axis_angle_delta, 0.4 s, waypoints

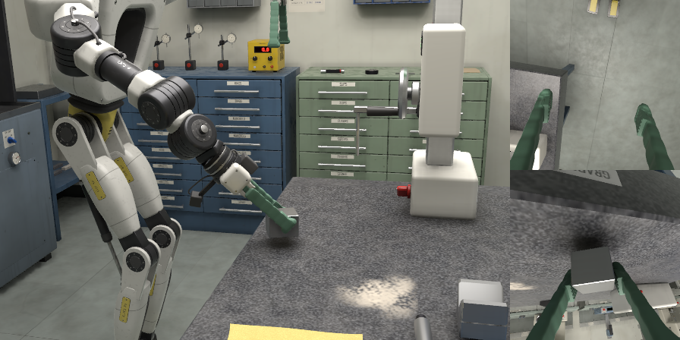R 651 -629 53, 64 27 -71, -39 92 0, 49. L 513 -9 359, 0 0 -100, 0 100 0, 124. Camera 903 -1787 487, -25 93 -27, 97 25 -3

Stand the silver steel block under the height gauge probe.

right position: 5.6 15.4 0.4; rotation: 0.00 -0.04 -1.00 11.2; gripper: 4.0
left position: -0.1 0.1 0.0
